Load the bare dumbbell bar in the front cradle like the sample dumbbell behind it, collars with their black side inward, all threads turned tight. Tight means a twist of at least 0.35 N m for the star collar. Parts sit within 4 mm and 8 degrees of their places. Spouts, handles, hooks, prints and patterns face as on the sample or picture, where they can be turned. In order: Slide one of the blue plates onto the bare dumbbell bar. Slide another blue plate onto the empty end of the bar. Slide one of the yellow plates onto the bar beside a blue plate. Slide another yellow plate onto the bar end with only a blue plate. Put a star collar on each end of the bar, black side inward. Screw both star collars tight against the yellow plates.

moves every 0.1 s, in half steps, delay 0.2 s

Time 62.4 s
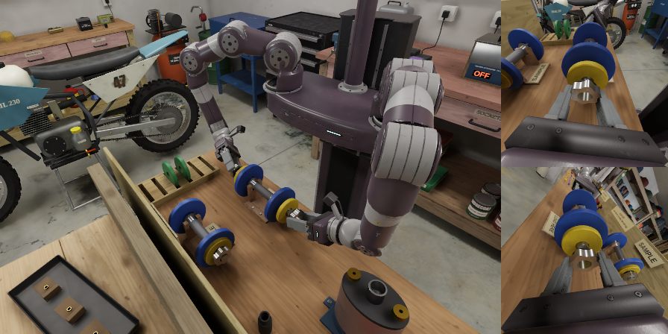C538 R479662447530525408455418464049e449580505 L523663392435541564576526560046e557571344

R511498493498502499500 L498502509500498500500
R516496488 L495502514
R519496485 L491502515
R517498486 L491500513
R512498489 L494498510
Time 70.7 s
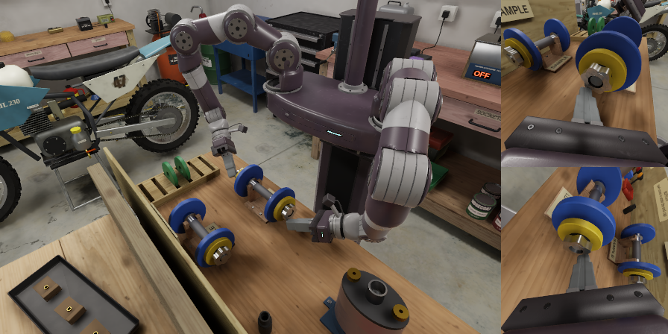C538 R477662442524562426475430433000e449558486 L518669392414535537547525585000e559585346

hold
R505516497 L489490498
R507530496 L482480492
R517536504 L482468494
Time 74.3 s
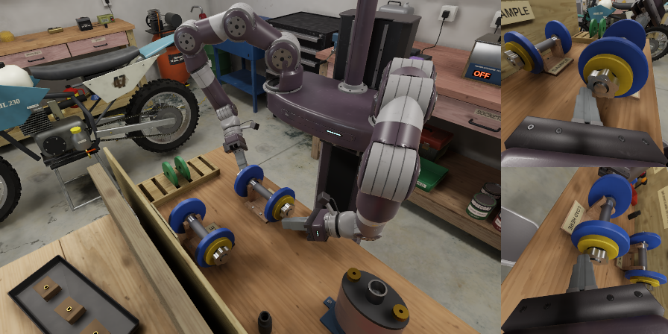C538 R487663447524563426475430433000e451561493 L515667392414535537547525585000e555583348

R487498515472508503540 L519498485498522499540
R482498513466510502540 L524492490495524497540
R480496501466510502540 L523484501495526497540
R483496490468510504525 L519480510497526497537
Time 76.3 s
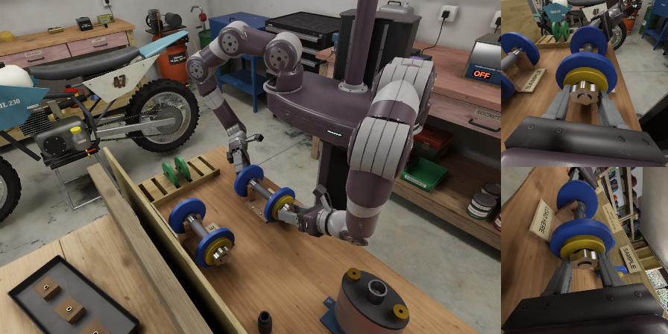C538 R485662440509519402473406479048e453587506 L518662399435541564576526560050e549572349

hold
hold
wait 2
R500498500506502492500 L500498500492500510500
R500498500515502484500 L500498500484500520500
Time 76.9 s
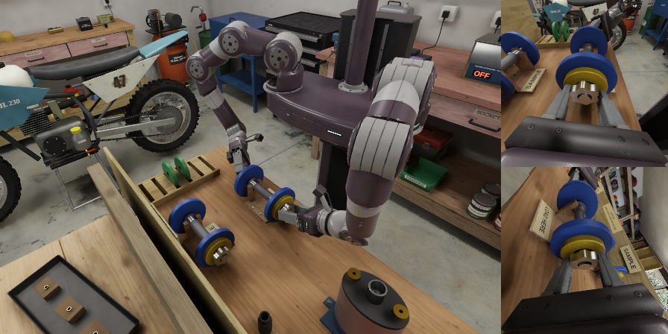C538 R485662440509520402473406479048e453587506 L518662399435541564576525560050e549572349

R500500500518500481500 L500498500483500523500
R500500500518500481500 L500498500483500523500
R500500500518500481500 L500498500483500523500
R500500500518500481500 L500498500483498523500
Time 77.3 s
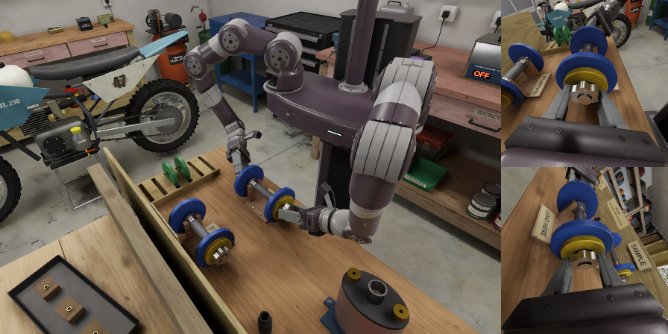C538 R485662440513528405460414469048e452582503 L518662399429538560571544556050e551574349

R500500500515500486500 L500498500488498517500
R500500498512500491500 L502498500491500513500
R500500498508500492500 L502498500492500510500
R500500498508500492500 L502498500492500510500
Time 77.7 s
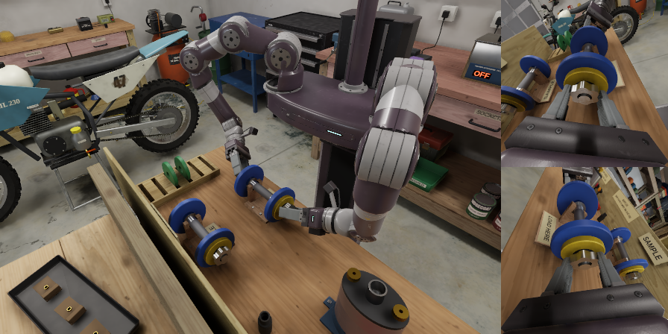C538 R485662441516535408451422462047e450578500 L518662399425535556564557551050e552576348

R500500500508500492500 L502498500492500510500
R500500500509500494500 L502498500492500510500
R500500500509500494500 L502498500494500510500
R500500500511500493500 L502498500494500510500
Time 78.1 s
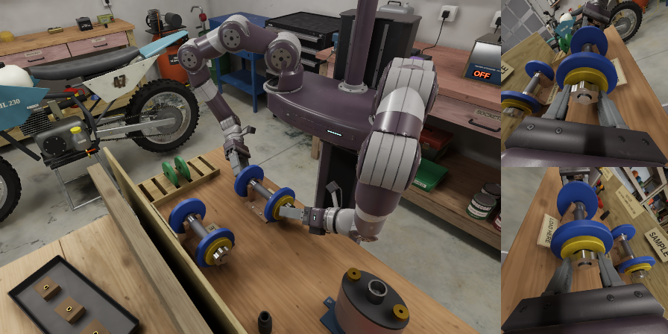C538 R485662441519539410445428457047e449575498 L518662399422532553559566547050e554579348

R500500500510500491500 L502498500492500510500
R500500500508500492500 L502498500492500510500
R500500498509500494500 L502498500492500510500
R500500500509500494500 L502498500492500510500
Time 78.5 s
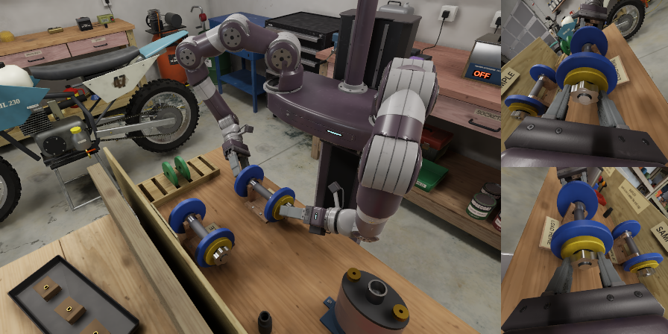C538 R485662441521542412441434454047e449573496 L518662399420530552555571543050e554580348

R500500500510500491500 L502498500492500510500
R500500500510500491500 L502498500492500510500
R500502500509500494500 L502498500492500510500
R500502500509498494500 L502498500492500510500
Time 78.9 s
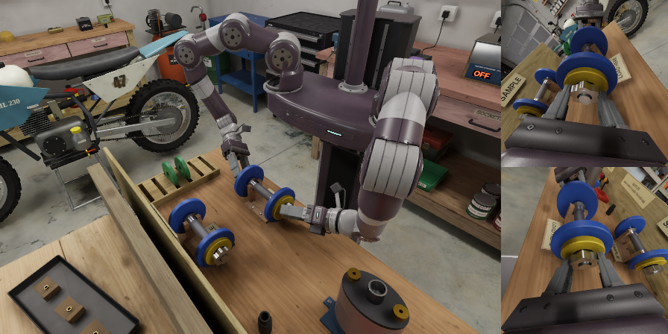C538 R486662441525546415436442450047e448571493 L517662399418527550549578538050e555582348

R500502500510498491500 L502498500492500510500
R500502500510500491500 L502498500492500510500
R500500500509500494500 L502498500492500510500
R500500500510500491500 L502498500494500510500
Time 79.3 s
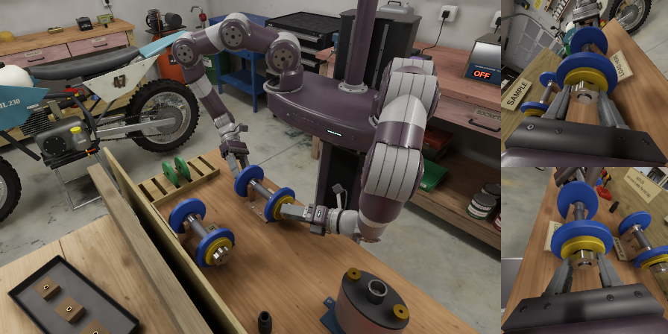C538 R486662441528548417433447447046e447569491 L517662399416524549544583534050e556584348

R500500500510500491500 L502498500496500507500
L502498500497500505500
R500500500505500497490 L502498500497500505500
R500500500507500496500 Le500510492
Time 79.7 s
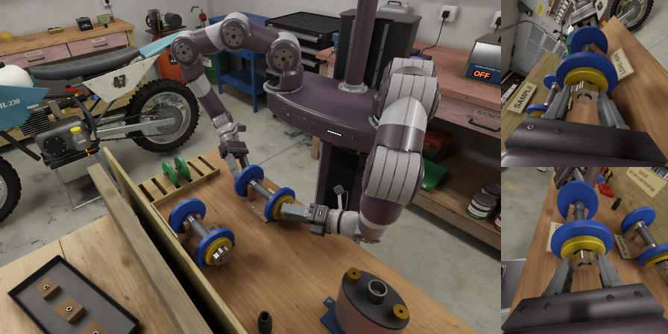C538 R486662441530550419431453445046e447568489 L517662399415521548539587530050e557586348

R500500500507500494500 L502498500499500504500
L502498500497500505500
R502498500500500500500 L502498500500500500500
hold
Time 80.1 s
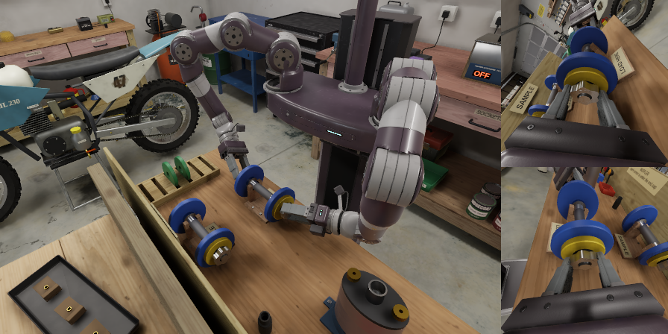C538 R486662441531551420430455445046e447567489 L517662399415520548537588529050e557587348

hold
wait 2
R502498500503500497500 L502498500495500505500
R502498500506500492500 L502498500492500510500
R502498500508500492500
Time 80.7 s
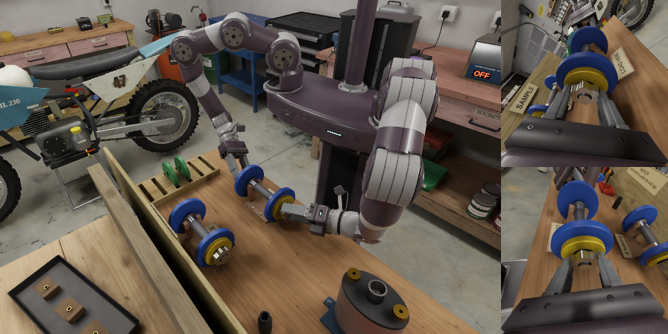C538 R486662441531551420430455445046e447567489 L517662399415520548537588529050e557587348

hold
hold
R502498500500500500500
hold
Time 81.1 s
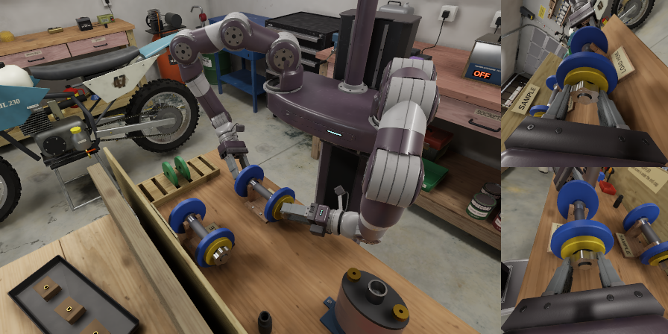C538 R486662441532552420429457444046e447566488 L517662399414519548536589528050e557587348

hold
hold
R502498500503500497528 L502498500499500502524
R500498502 L504498499500500500500
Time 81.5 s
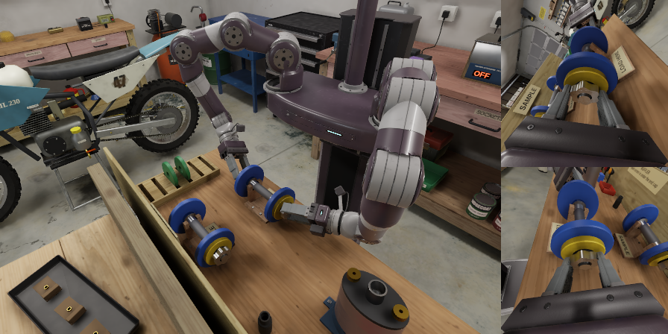C538 R486662441531551420430456444046e447567488 L517662399414519547535590527050e557587348

R498490509 L511494495
R495480520 L522488490500498500500
R491466529505504505500 L528480487500494498500
R487454532509510510500 L529474485501488494500
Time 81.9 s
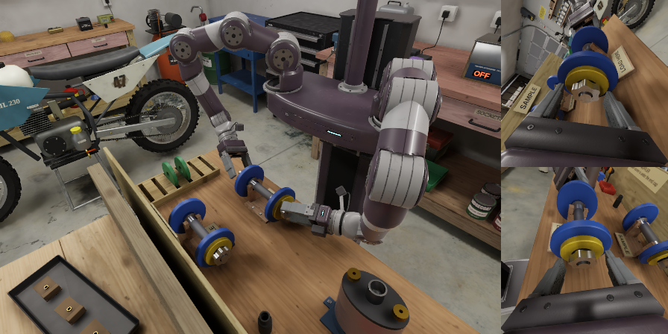C538 R484660443532552421429457444074e447564490 L519661397414519547535589528074e561586346

R485446532512512516500 L529470483502482491500
R483446533514514517500 L528468481503478489500
R485450530514514515500 L526466481503476489500
R489460523510510514500 L522468482502478489500
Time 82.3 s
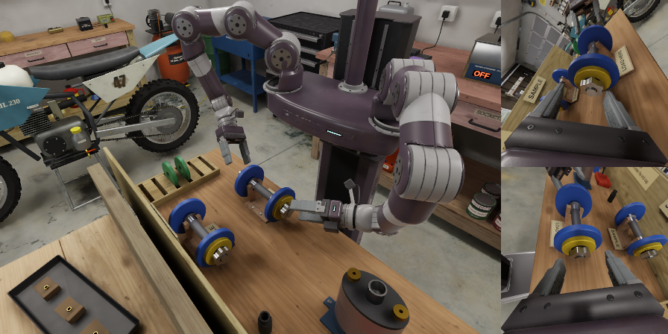C538 R481650450519562424429455446074e453547498 L525655393410524536537587533074e571579343

R493476514506506509500 L519472485502480491500
L516478488502484493500
L509488494501490496500
hold
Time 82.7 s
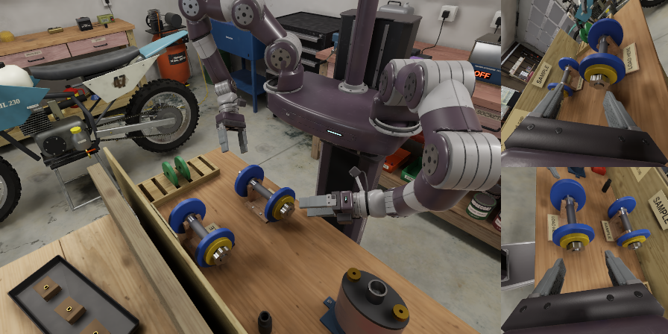C538 R479644453510567426429453447074e457539500 L529650390408530524537584540074e578574342

hold
hold
hold
hold
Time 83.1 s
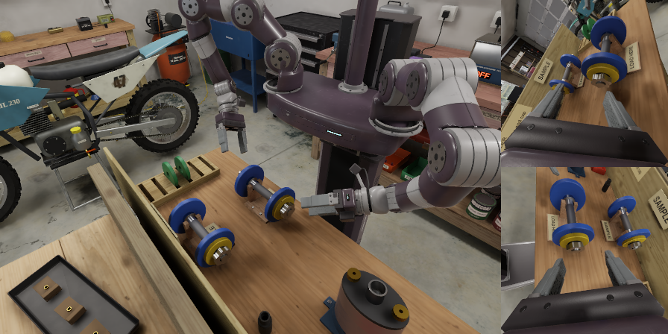C538 R479644453511567426429453447074e457538500 L530649389407531521537583541074e580572342

hold
hold
hold
hold
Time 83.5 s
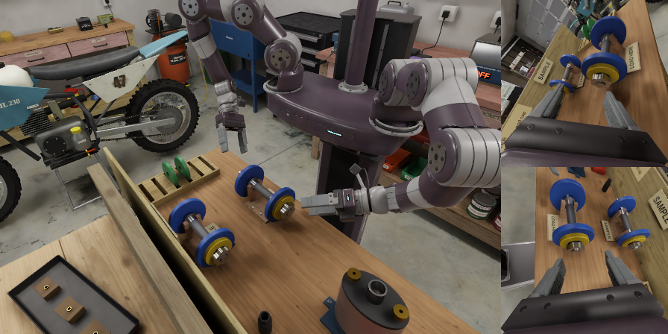C538 R479644453511567426429453447074e457538500 L530649389407531521537583541074e580572342

hold
hold
hold
hold
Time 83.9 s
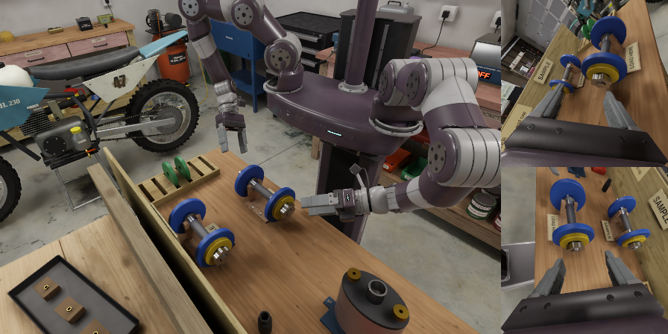C538 R479644453511567426429453447074e457538500 L530649389407531521537583541074e580572342

done
